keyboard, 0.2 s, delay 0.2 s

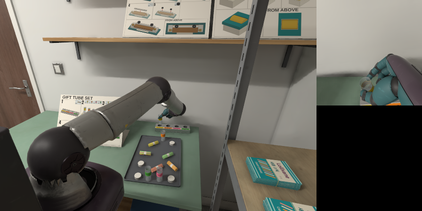R 21 510 986, -66 70 29, 41 1 91, 12, tips 15 27 124, 15 64 125, 7 44 67, -10 41 59, -22 40 53. Base. Camera 612, 0 40 92, 100 -1 0

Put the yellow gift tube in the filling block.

> a1 x12
